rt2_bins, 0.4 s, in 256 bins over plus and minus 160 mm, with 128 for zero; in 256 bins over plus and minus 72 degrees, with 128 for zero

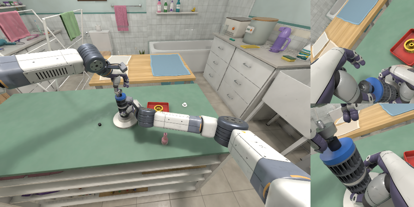R 618 123 909, 27 78 -57, 94 -33 0, 49, tips 16 13 124, 24 77 126, 7 77 125, -10 43 56, -22 42 51. L 636 116 1036, 0 0 -100, -93 38 0, 67, tips 15 -6 124, 24 -87 126, 6 -88 125, -10 -40 66, -21 -39 59. Base. Camera 132 -7 1388, 74 -7 -67, -9 -100 0

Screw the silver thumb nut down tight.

0 128 128 128 128 128 128 165 128 128 128 128 128 128 128 128 128 128 128 128 128 128 128 145 134 128 128 128 128 106 128 127 128 128 128 128 128 128 128 128 128 128 128 128 128 128 128 128
